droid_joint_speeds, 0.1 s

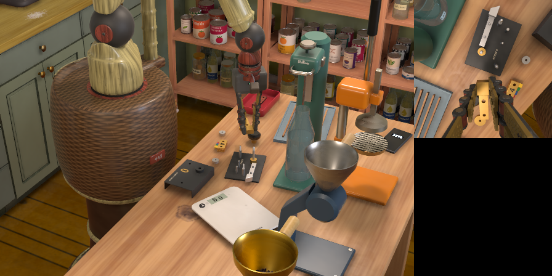R joints -28 0 42 112 2 25 -116, 389 199 95, 1 2 -100, -60 -80 -2, 22. Torso joints 262. Camera 1482 -1096 1116, -59 61 -53, 72 70 -1

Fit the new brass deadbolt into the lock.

[0.58, 0.01, 0.01, -0.02, 0.02, -0.04, -0.02, 0.90, 0.000]
